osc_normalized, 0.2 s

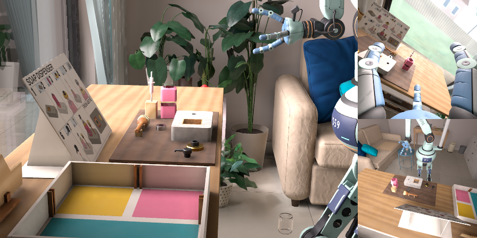R 233 -323 318, 99 -15 -8, -15 -99 5, 142, tips 0 -81 147, 70 40 147, -70 40 147. Base. Camera 874 1455 537, -19 -94 -27, -98 20 1

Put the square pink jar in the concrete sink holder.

[0.027, -0.022, -0.008, -0.045, 0.056, 0.145, -0.74, 0.000, 0.056, 0.000, -0.044, -0.025, 0.000, 0.044, -0.025, 0.000, 0.002, -0.001, 0.000]
